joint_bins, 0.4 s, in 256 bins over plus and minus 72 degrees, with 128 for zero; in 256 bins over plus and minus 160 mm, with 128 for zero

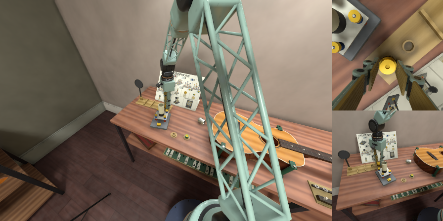R joints -10 40 99 0 41 -93, 816 135 47, 0 0 -100, 98 22 0, 41. Torso joints 17. Base. Head -5 42. Camera 63 203 653, 74 -6 -67, -8 -100 0

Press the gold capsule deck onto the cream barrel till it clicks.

128 123 125 128 136 128 47 128 128 128 128 128 128
